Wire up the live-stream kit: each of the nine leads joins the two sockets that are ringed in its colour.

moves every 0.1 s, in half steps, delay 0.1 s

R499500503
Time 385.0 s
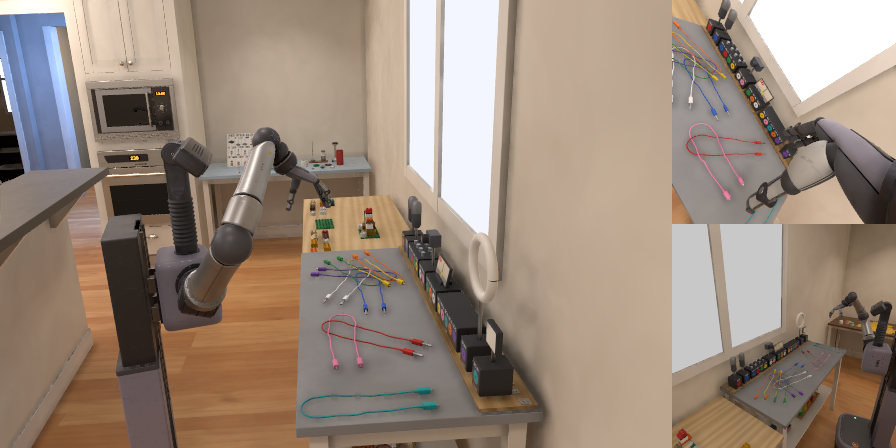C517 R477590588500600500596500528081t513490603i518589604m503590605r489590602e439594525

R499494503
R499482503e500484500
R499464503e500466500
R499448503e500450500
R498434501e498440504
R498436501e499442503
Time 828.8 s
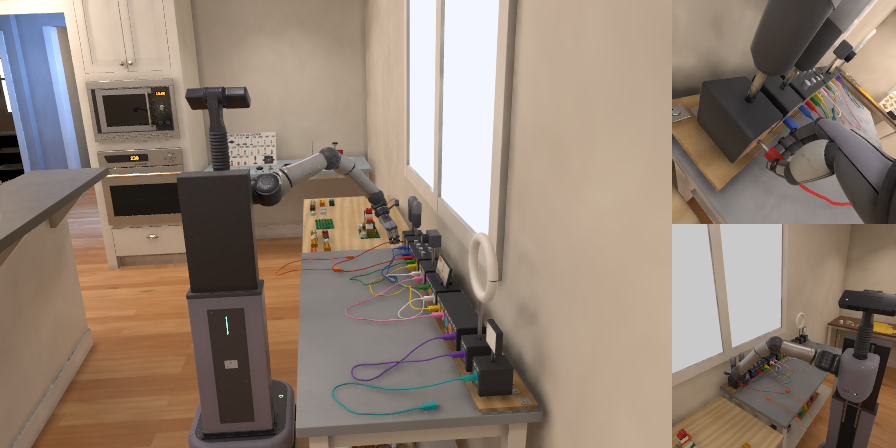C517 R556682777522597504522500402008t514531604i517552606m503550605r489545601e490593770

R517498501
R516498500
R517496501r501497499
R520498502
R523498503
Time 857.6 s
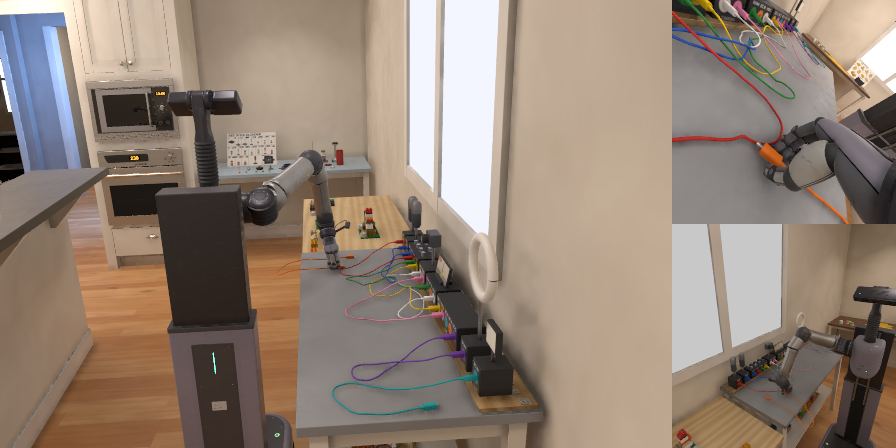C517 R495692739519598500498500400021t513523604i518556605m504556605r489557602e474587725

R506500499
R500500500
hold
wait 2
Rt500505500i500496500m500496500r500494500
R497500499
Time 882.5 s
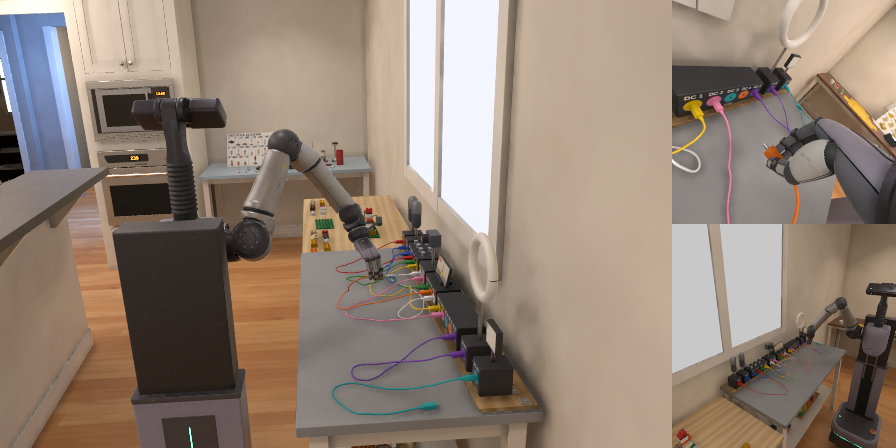C517 R524653618519598505528500404007t515532604i516553606m503550605r490544602e461555619

R511512484500504500500
R527528463500508500500
R549550433500514500500
R565564414500518500500
R573574400500522500500
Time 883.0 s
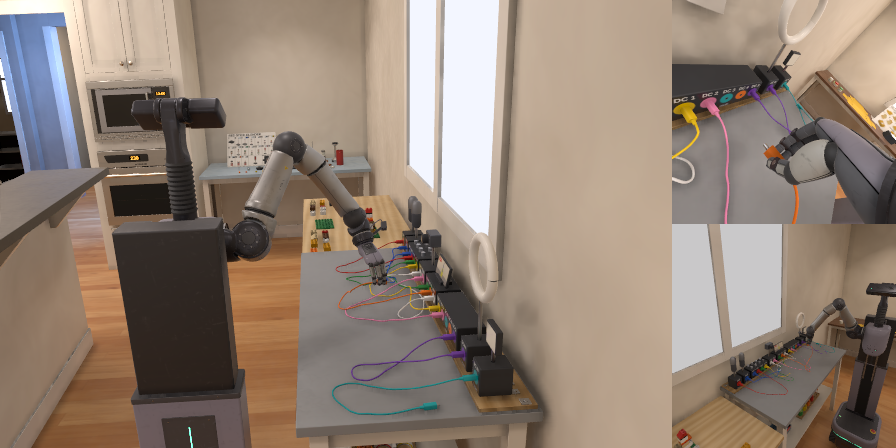C517 R529659611519598504523500403007t515532604i516553606m503550605r490544602e470560620

R575576396500522500500e597570491
R568570403499520498500
R558560418499516498500
R545544438499512498500
R530532454500510500500
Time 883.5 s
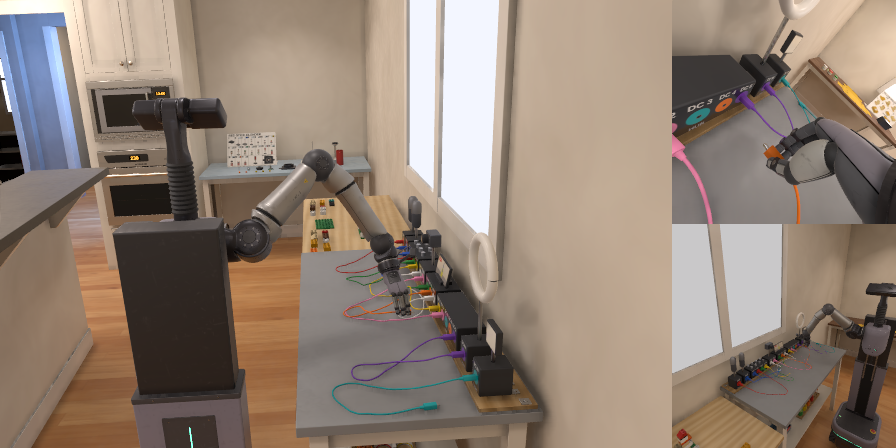C517 R544674592519598502509500400007t515532604i516553606m503550605r490544602e487573617

R519520470
R510512482
R507504491499502498500
hold
R499500498
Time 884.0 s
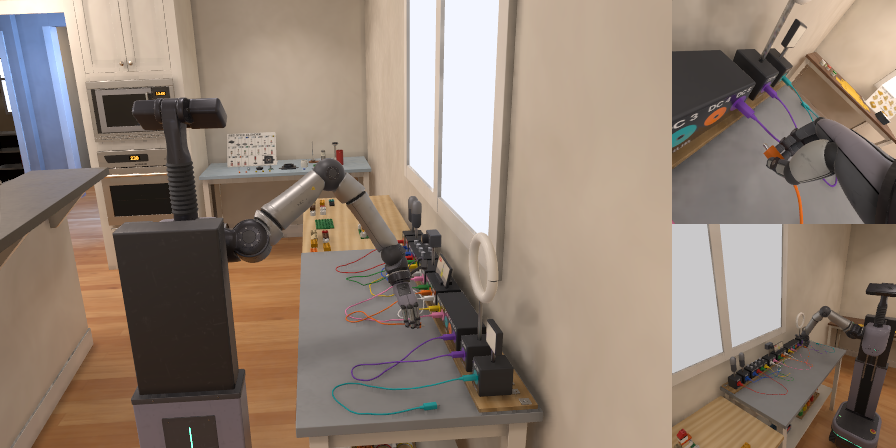C517 R548678586519598501505500400007t515532604i516553606m503550605r490544602e491576615

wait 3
R498498501
hold
R499498503
hold
R499498503
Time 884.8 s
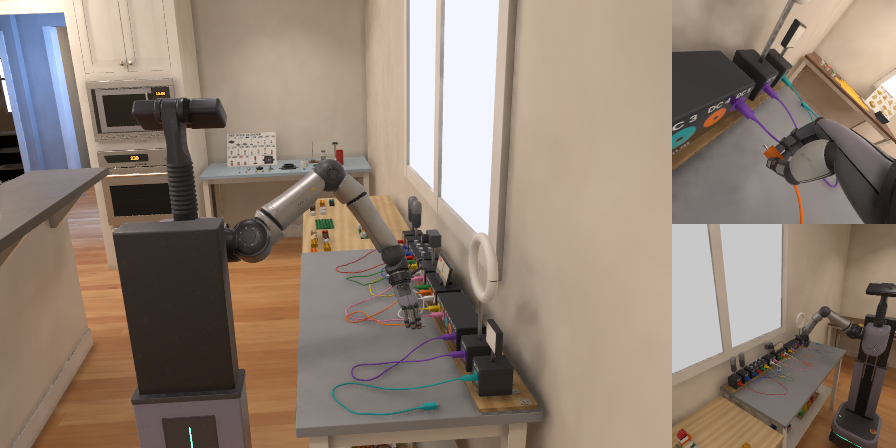C517 R548678586519598500505500400007t515532604i516553606m503550605r490544602e491576615

hold
hold
hold
R514504501501490497500
R536512502501480495500
R558518503502468492500
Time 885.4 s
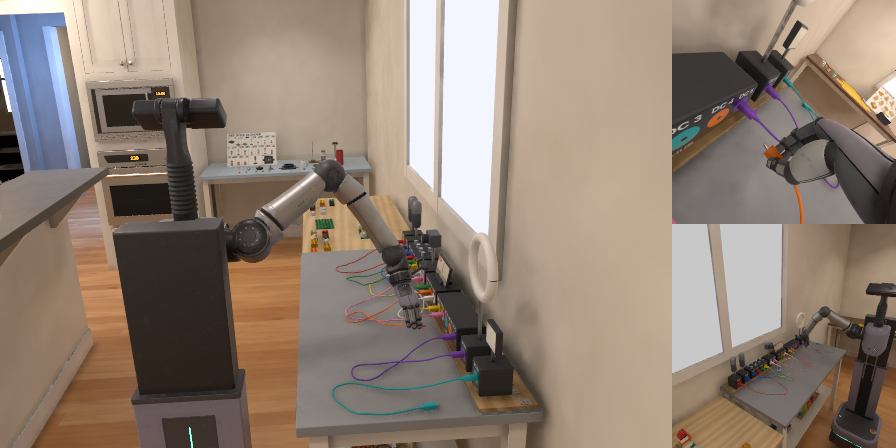C517 R551679587520598502509500400007t515532604i516553606m503550605r490544602e492578615

R568522504502464492500
R565518503500470493500
R552510501501480495500
R536504502
R524500502
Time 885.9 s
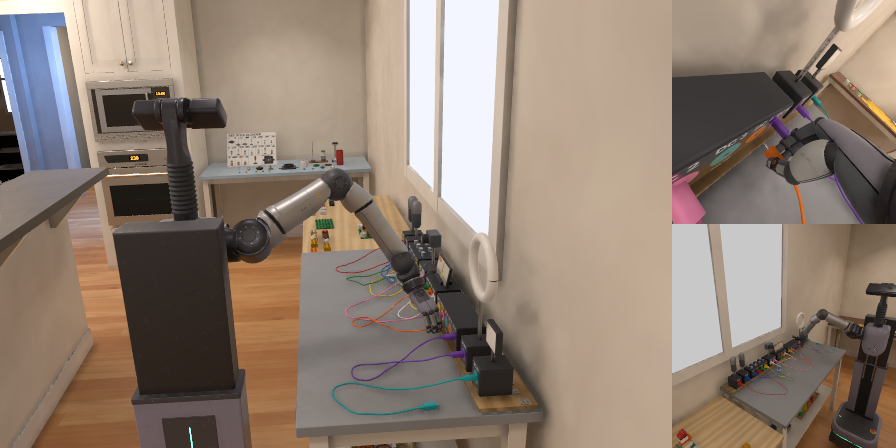C517 R563682587523597507527500404007t515532604i516553606m503550605r490544602e496583613

hold
hold
R500498500
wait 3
R500496500498500501500
R503496501
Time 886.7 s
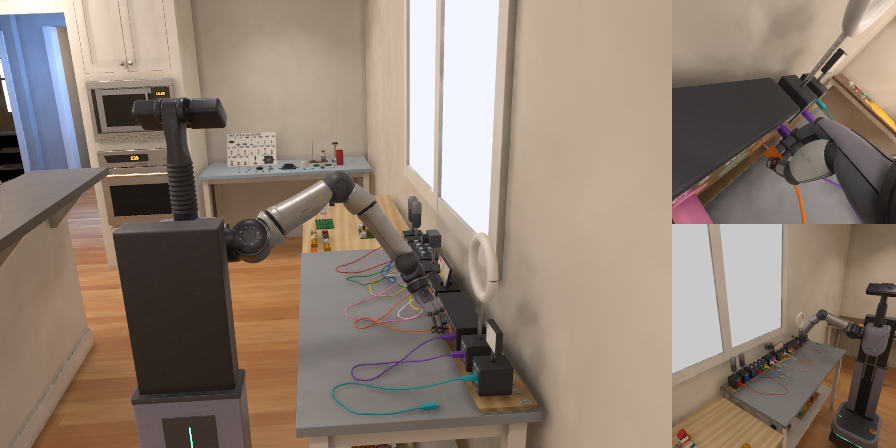C517 R565682587524597507528500404007t515532604i516553606m503550605r490544602e497584612

R507496500
R510498501
R511498503
R513498506
R516498507
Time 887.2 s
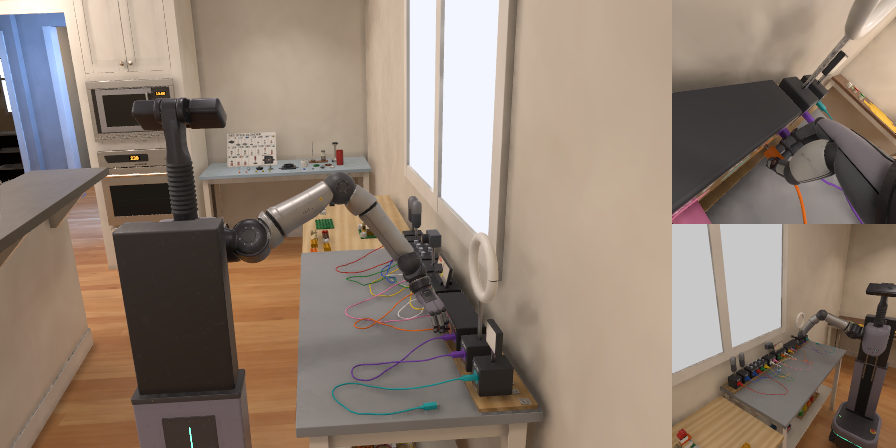C517 R567682587523597506527499404007t515532604i516553606m503550605r490544601e498585610

R519498508
R520498509
R522498510
R522498510
R523498512
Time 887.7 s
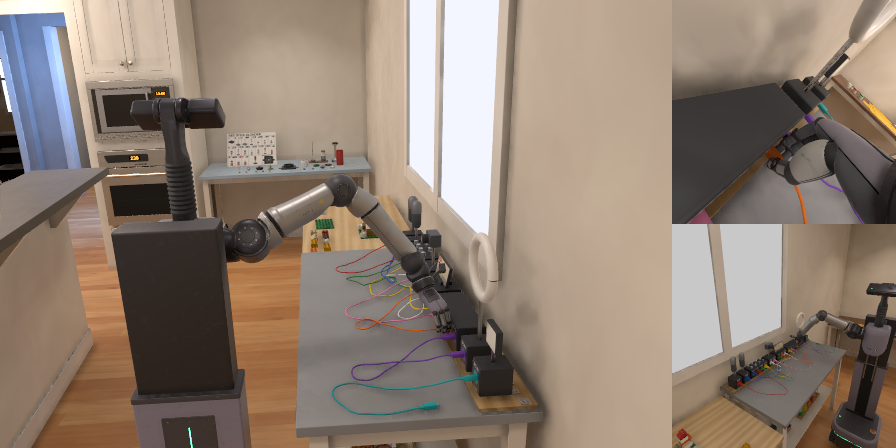C517 R569682587522597505527499404008t513532604i516553606m502550605r490544602e499587609

R525498515
R528498516
R532496518
R536496518
R539498518
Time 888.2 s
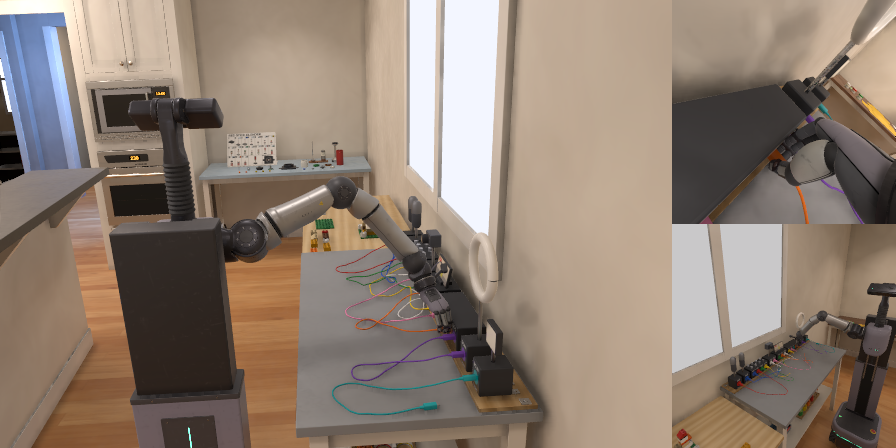C517 R569682587522598505526499403008t511531603i515553606m502551605r489545602e500588608

R504504502500500500500
hold
hold
hold
R508504505
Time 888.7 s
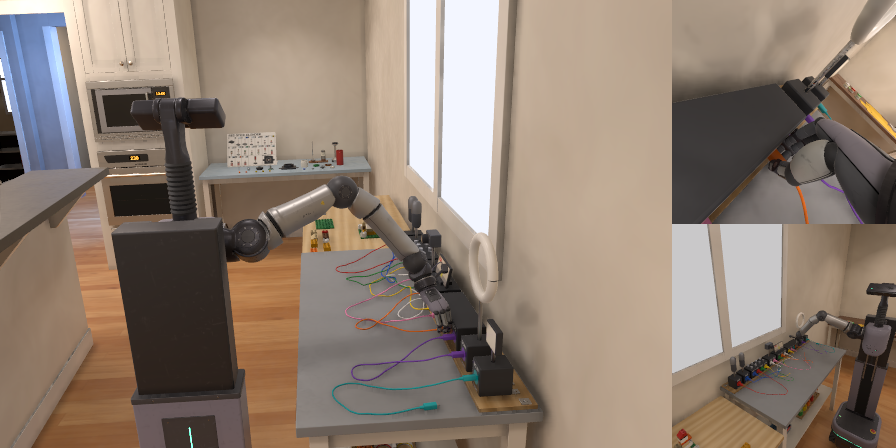C517 R569682587521598504525499403008t512531604i516553606m503551605r490545602e500587608

hold
R505504504
R496504500
R492504498
R492504498
R492502498
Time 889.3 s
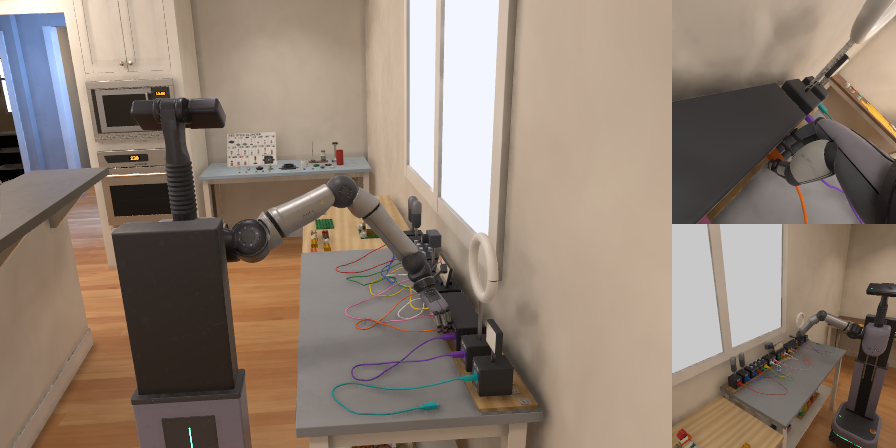C517 R569682587522598505526499403008t513531604i516553606m503551605r490545602e499586608

hold
Rt502526488
hold
Rt501521491i500485495m501494498r500498499
R496502498t500508497i500494498m500497499r500499500
R497504499t500499500i500501500m500501500r500501500
Rt500498500i500502500m500502500r500502500
R496502500t500498500i500503500m500503500r500504500
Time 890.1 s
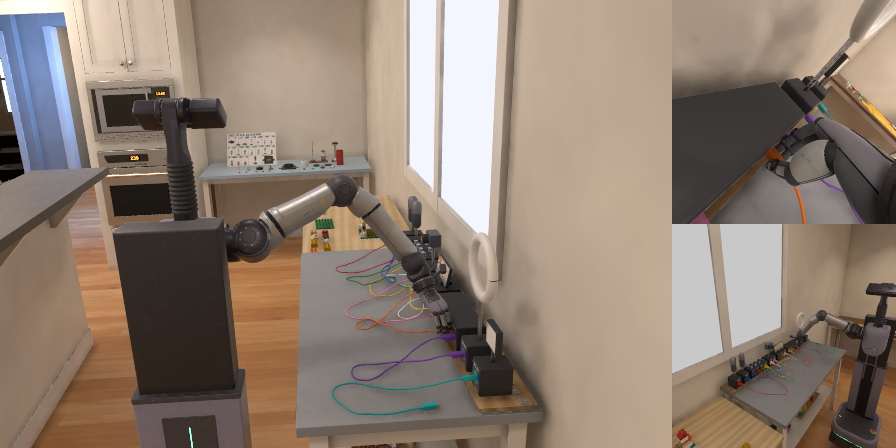C517 R568683587522597505526499403011t514529604i516554606m503551605r490545602e499586609

Rt500497500i500504500m500504500r500505500
R493494500t499494500i500503500r500510500
R483482499i501500500
R469468500
R455454499
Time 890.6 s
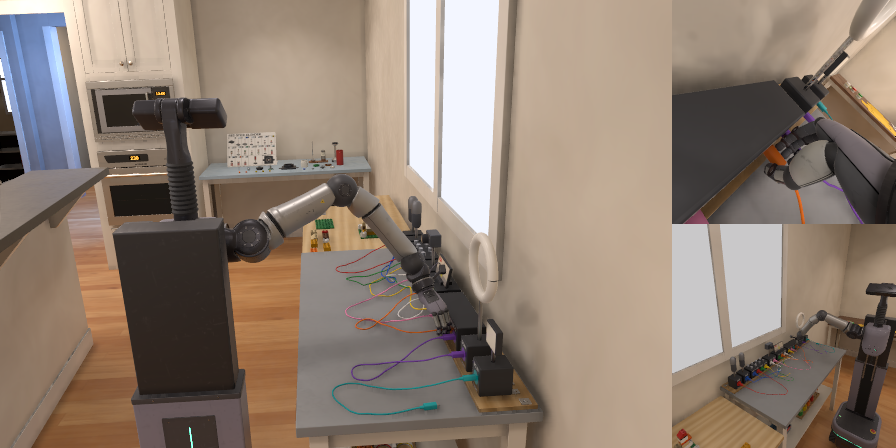C517 R567682587521598505526499403021t513523604i517557606m503556605r490555602e498584609

R450448498
R460458499
hold
hold
hold
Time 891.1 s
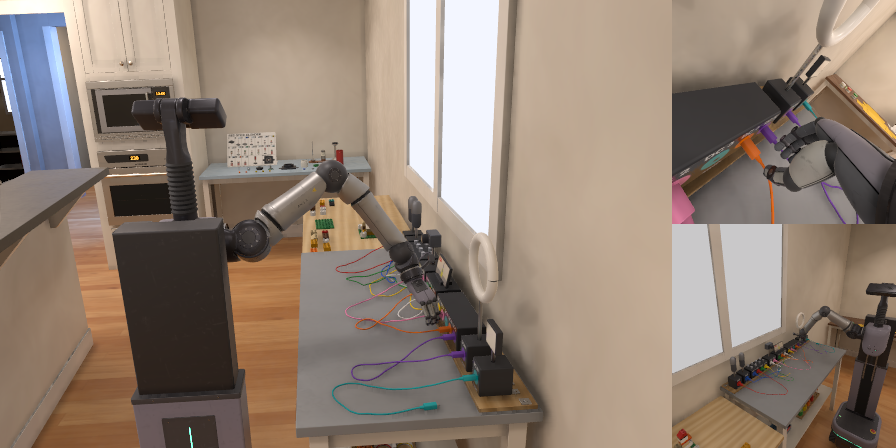C517 R559674587522597505526499403021t513522604i517557606m503556605r490556602e493576611

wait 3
R497498499
hold
hold
B496500500
B485500500
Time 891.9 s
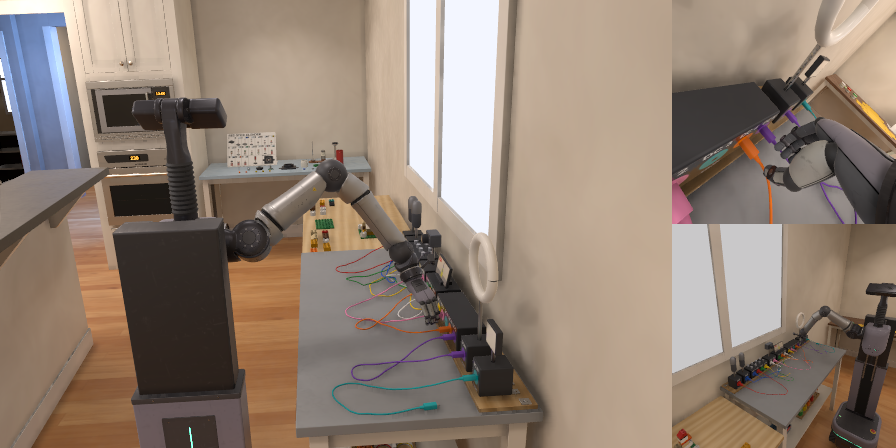C517 R559674586521598505526499403021t513522604i517557606m503556605r490556602e493576611

B469500500
B457500501
B452500501
B457499501
B470499500
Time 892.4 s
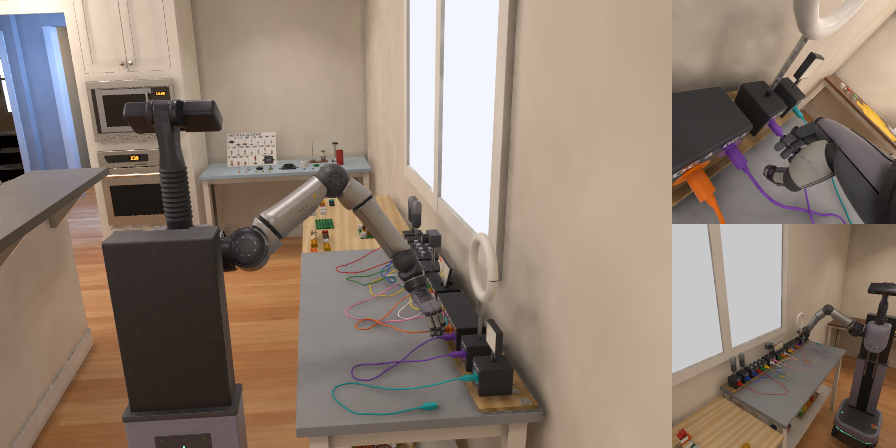C517 R560674565521598505526499404021t513522604i517557606m503556605r490556602e493576590

B487500500
hold
hold
hold
hold
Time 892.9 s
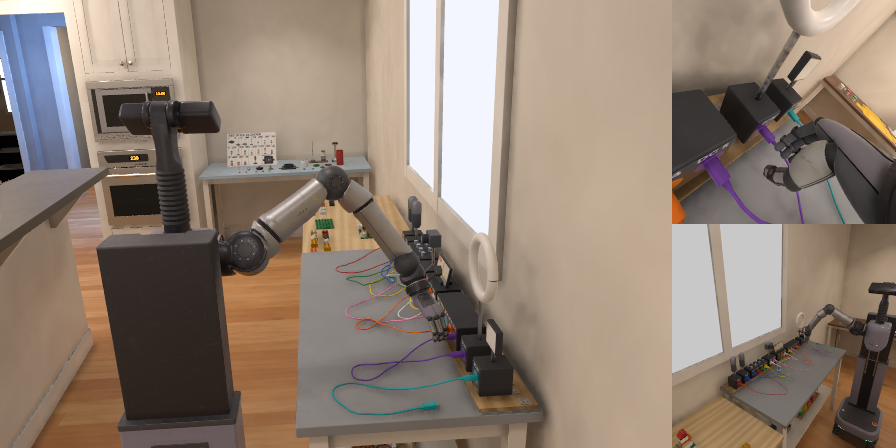C517 R560674563522598505526499404021t513522604i517557606m503556605r490556602e494576587

hold
hold
hold
R489500481500502500500
R480504456500504500500
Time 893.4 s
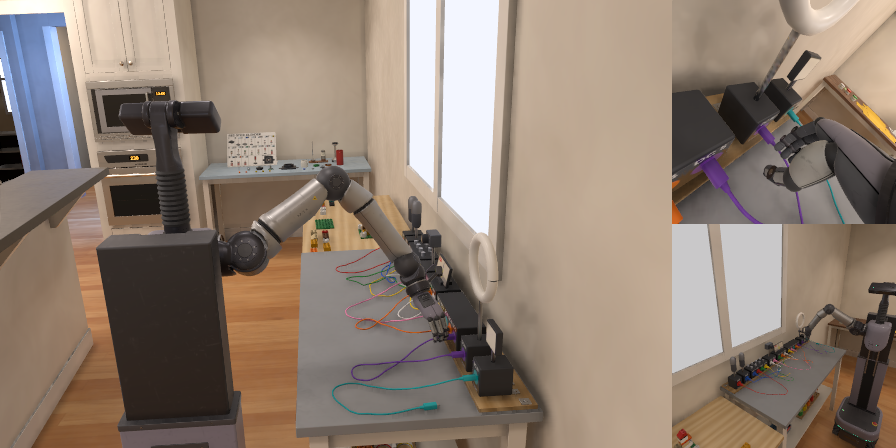C517 R560674562521598505526499403021t513522604i517557606m503556605r490556602e494576587

R468508424501506502500
R458512399499510503500
R451514383499512503500
R449514377499512503500
R448514375501512502500
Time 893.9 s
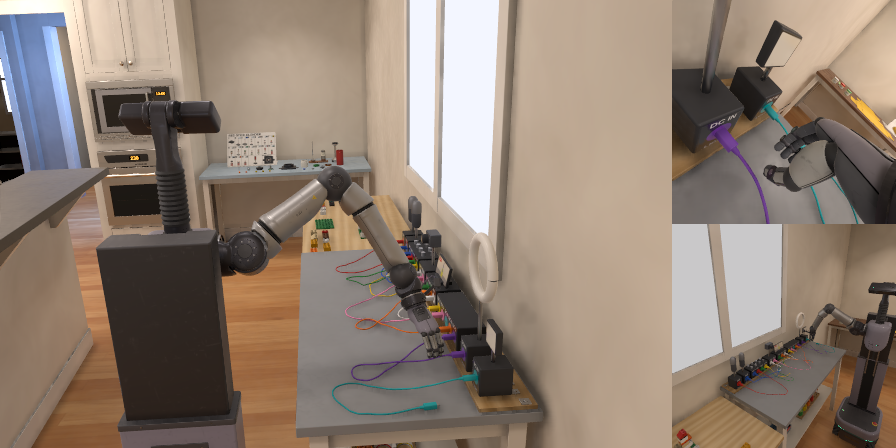C517 R552677542520598504520500402021t513522604i517557606m503556605r490556602e495576583

R447514378499512503500
R453512391499510503500
R460510407498508501500
R469508430500506500500
R478504448
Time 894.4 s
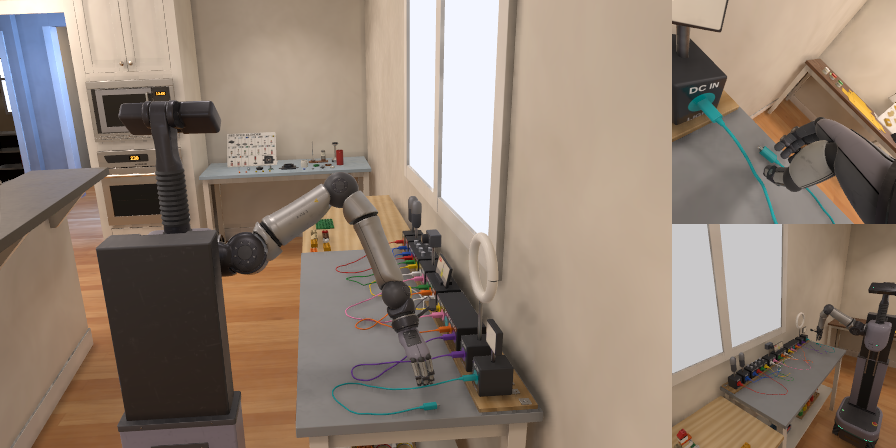C517 R544680520519598503513500401021t513522604i517557606m503556605r490556602e499579578

R485502467500504500500
R490500480
R494500490
hold
hold
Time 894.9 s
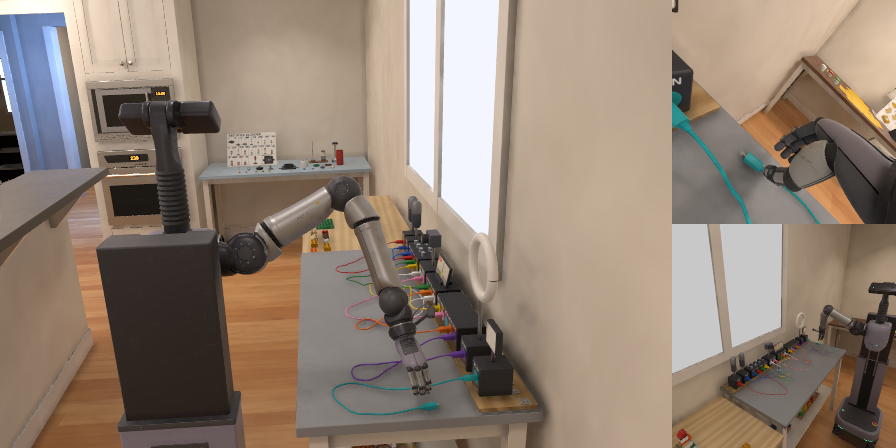C517 R542680515519598502511500401021t513522604i517557606m503556605r490556602e500580576

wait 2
R509522499500496500500
R518544499498492501500
R521558499
R516556500500494500500
R507544500
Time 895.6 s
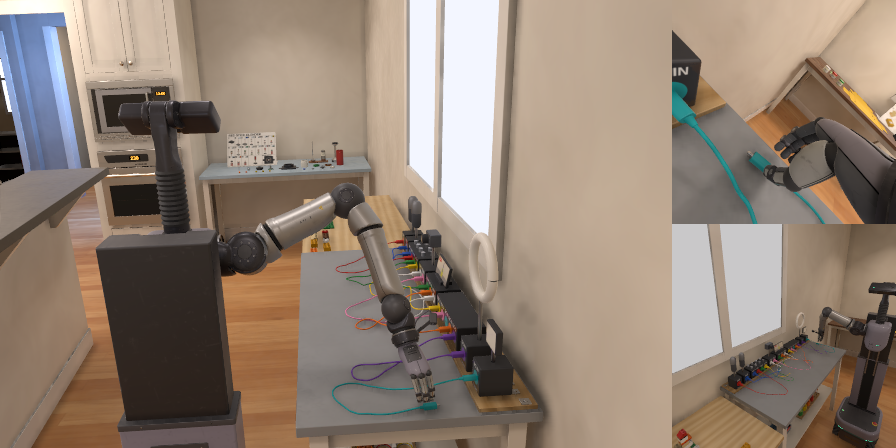C517 R545687515518598502515500401021t513522604i517557606m503556605r490556602e504589577

R500530500
R498516501
hold
hold
R498500501
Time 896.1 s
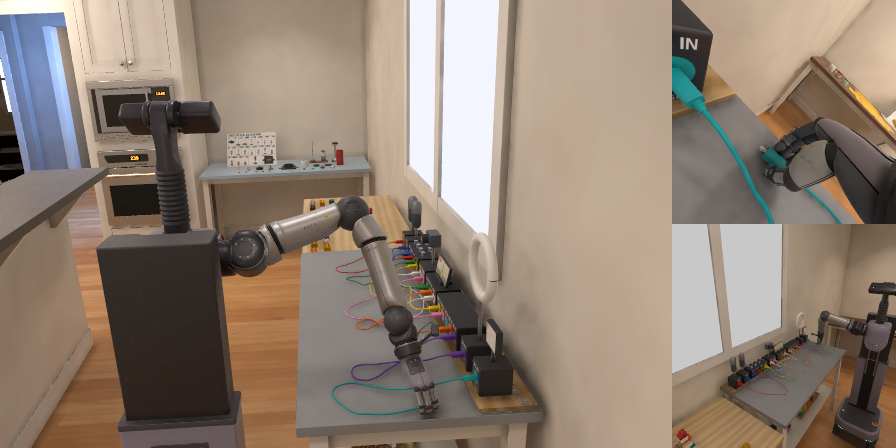C517 R545692515519598503516500401021t513522604i517557606m503556605r490556602e505594578

Rm501501500
hold
R498500501t500504500i500493499m500496500r500496500
hold
Rt500504500m500496500r500496500
Rt500504500i500496500m500496500r500496500
Rt500499500i500501500m500496500r500496500
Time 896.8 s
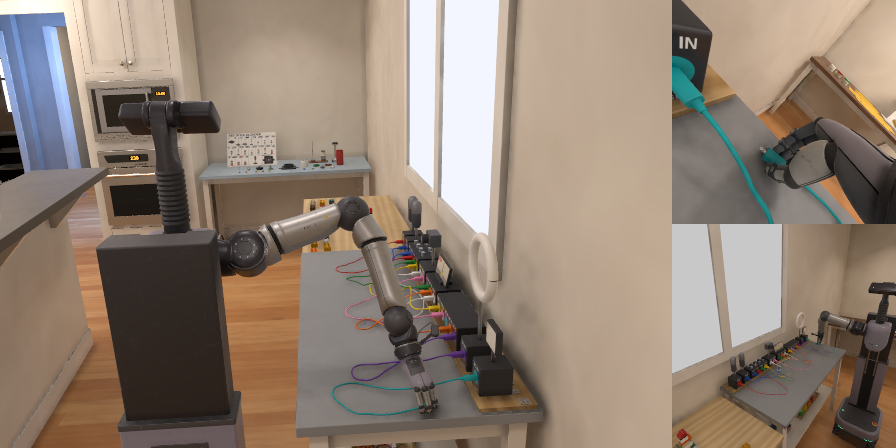C517 R545693514519598503516500401012t513526604i517550605m503551605r490551602e505594578

R499498503m500496500r500496500
R499490503t501510497i500495498m500499499r500495500
R499474503t502522492i500489496m500497498
R498452504t503528488i499485494m500495497
R496430509500502500500t502525489i499485494m500493497r500496498
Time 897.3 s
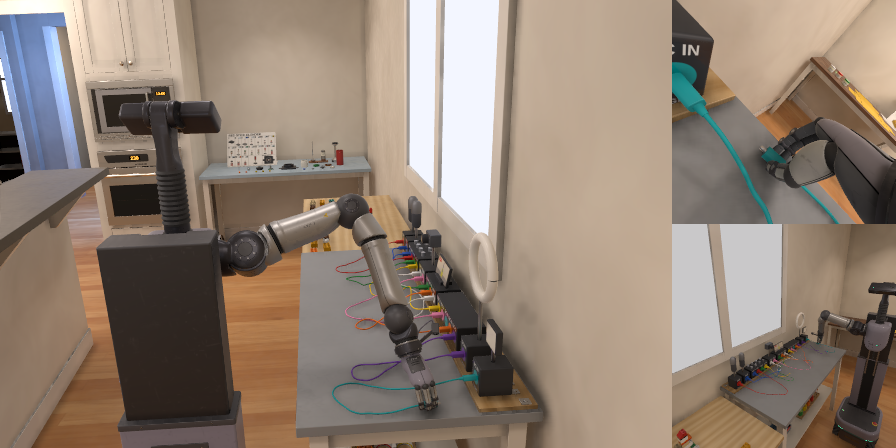C517 R546689515519598503516500401009t514529604i518550605m503550605r490546602e504590577

R494416532500504500500e463412492
R488414566500510500500t502524489i500484494m501493497e450408509
R487422599500512500500t502525489i499483494m501493497e442416528
R487432622498512501500
R492450633498510501500
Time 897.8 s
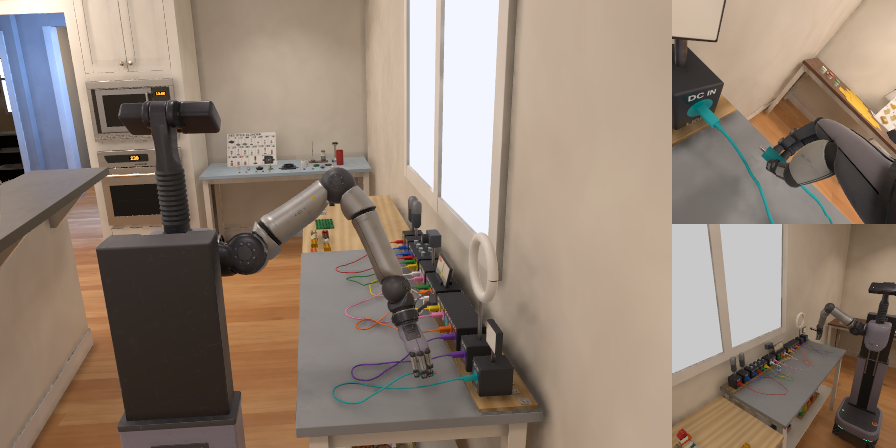C517 R544673529519598502510500401008t514530604i516551606m503550605r489545601e494572579

R499476638500508500500t502526488i500481493m500491497
R504498642
R508512642
R508518642500502500500e495520543
R508520642e500526542
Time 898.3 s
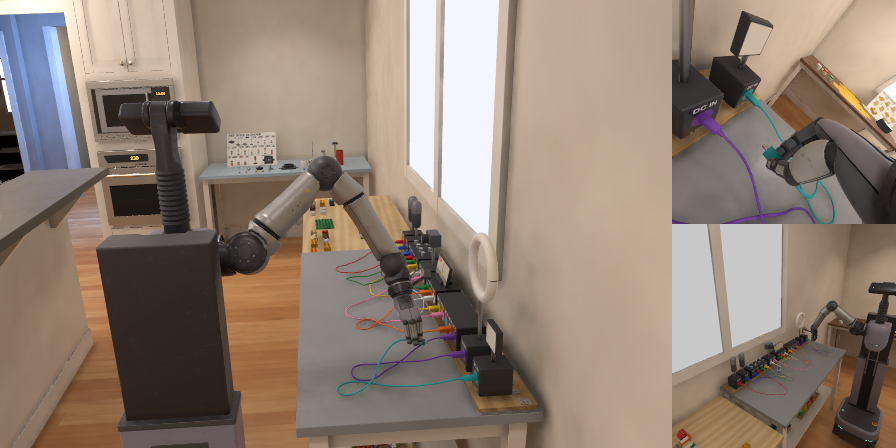C517 R545672558519598501506499400007t515531604i513551606m502549605r490543600e489570588

R507522643501502502500e503532540
R507522643
R508520633
R507516617502502499500
R506512595
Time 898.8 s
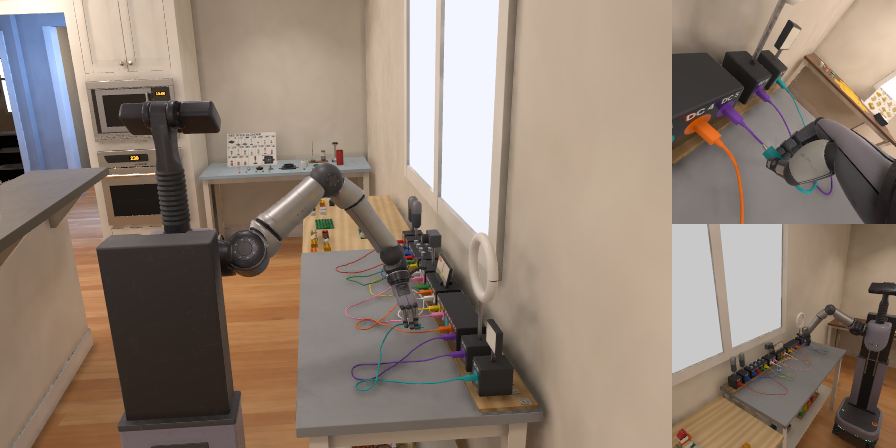C517 R547676586519598500505499400007t515531604i513551606m502549605r490543600e490577595

R503508571
R501506548
R501502529
R500502516
hold
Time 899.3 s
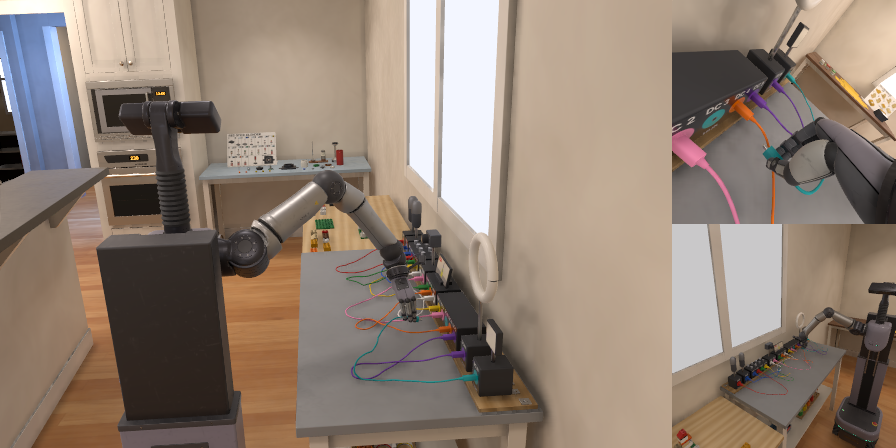C517 R548678597519598501504500400007t515531604i513551606m502549605r490543600e490581598

R498498504
hold
R498498501
hold
hold
R516504500500490496500e501510509
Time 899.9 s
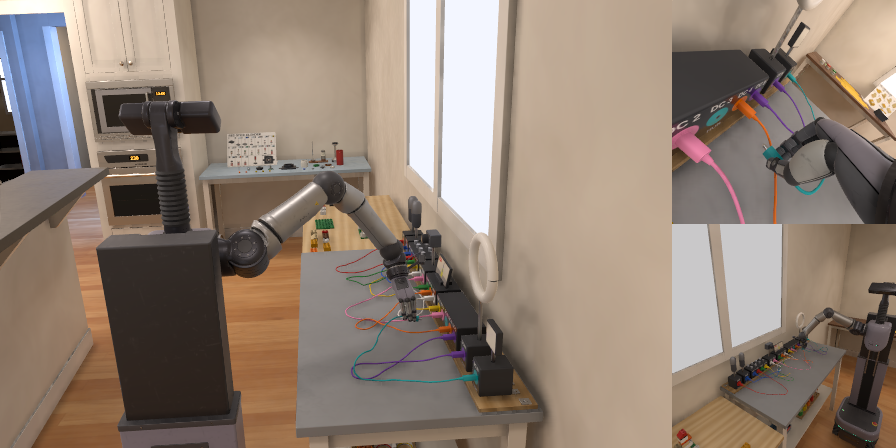C517 R548678598519598501505500400007t515531604i513551606m502549605r490543600e491581598

R535510500499478491500e502516511
R556516499500466488500e504524514
R566520498501460486500e510528508
R563516497500466488500
R553510499501478490500
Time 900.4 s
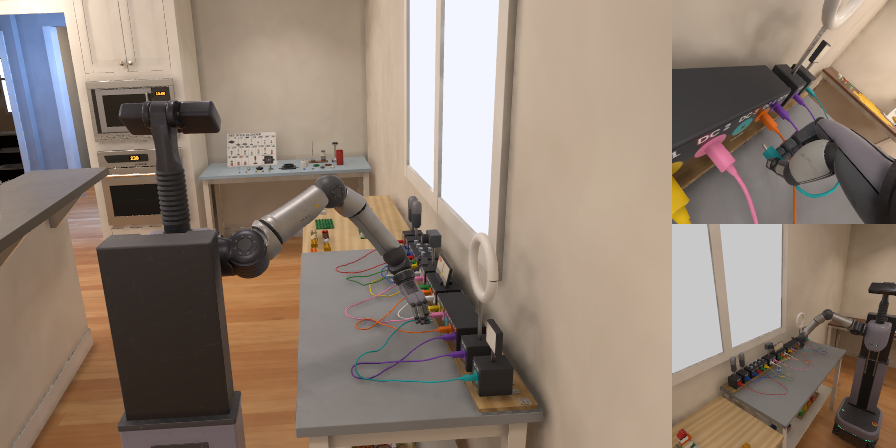C517 R559681598526597505525499403007t515531604i513551606m502549605r490543600e492586600

R537504499
R524500502501496497500
R512498500
hold
hold
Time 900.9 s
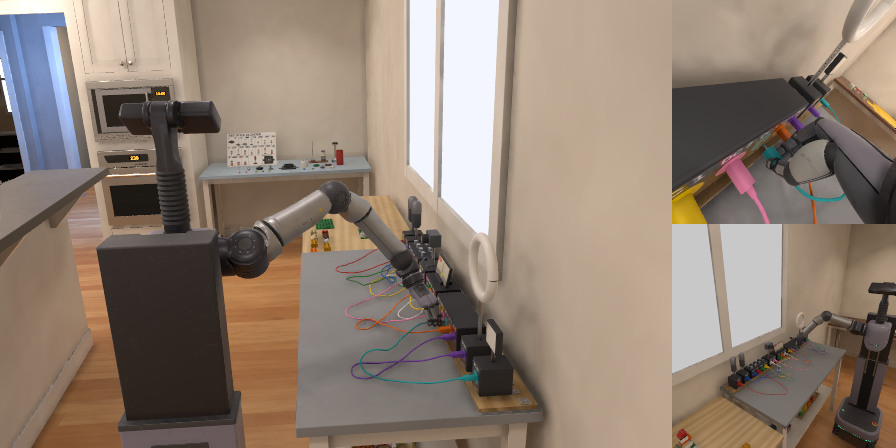C517 R564682598527596507530498405007t515531604i513551606m502549605r490543600e494588599

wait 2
R500496500502498499500
R501496502502496499500
R505496501
R508498502
R511498503
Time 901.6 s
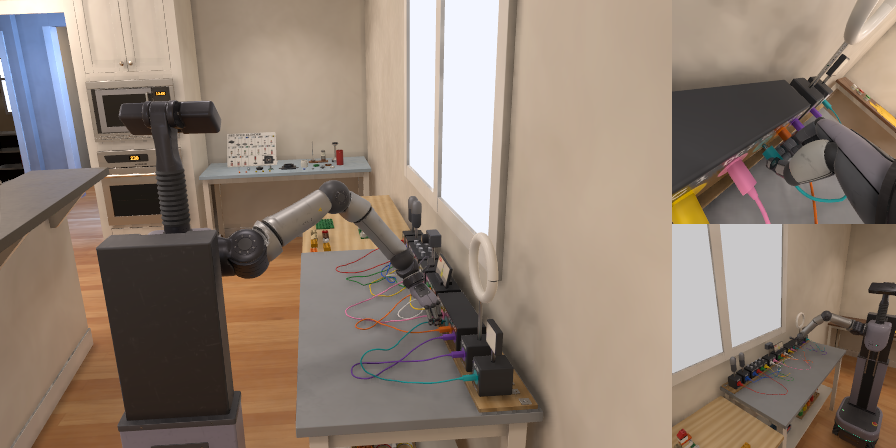C517 R565682598527596508531499405007t515531604i513552606m502549605r490543600e494588599

R512498504
R515498505
R517498506
R519500508
R521500508
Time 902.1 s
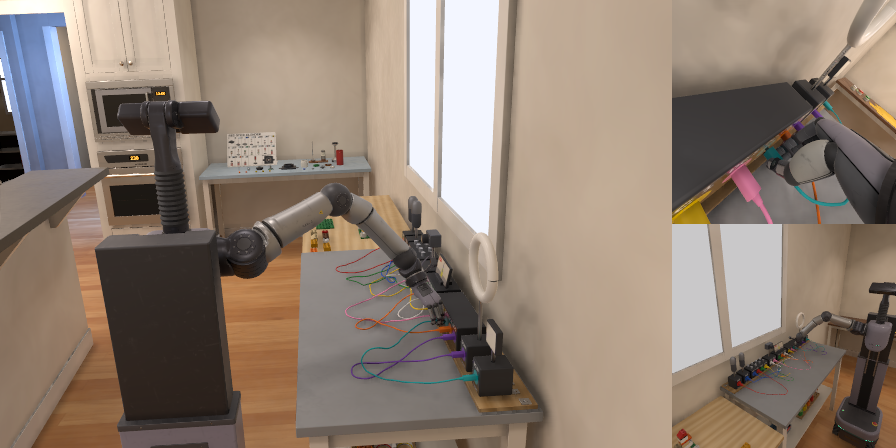C517 R567682598527596507531499405007t514531604i513552606m502549605r490542600e495590598

R522500510
R523500512
R524498513
R527498514
R531498516
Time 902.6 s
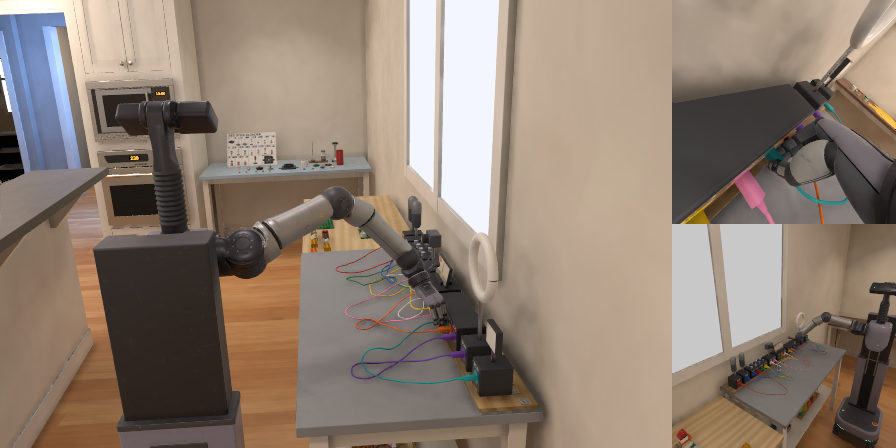C517 R568682598526596507530498405007t512531603i513552606m502550606r489544601e497593597

R534498517
R504504502500500500500
R501506502
hold
hold
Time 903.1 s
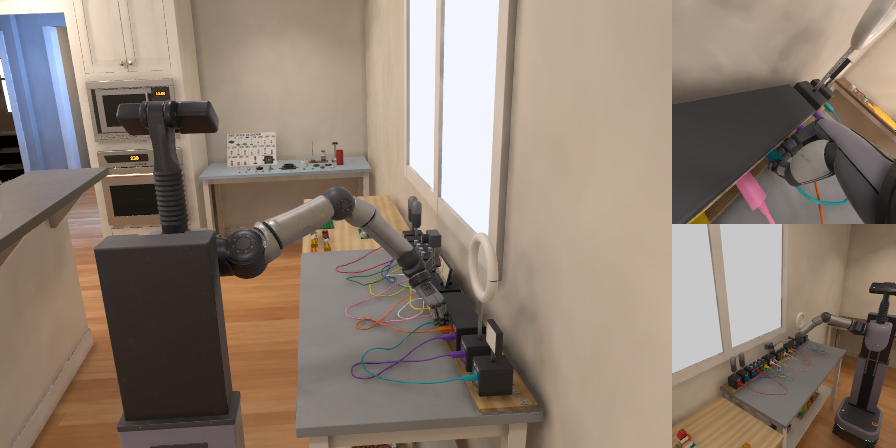C517 R569682598526596506530498405007t512531603i513552606m502550606r489544601e497592596

hold
hold
R497504502
R489504497
R489504497
hold
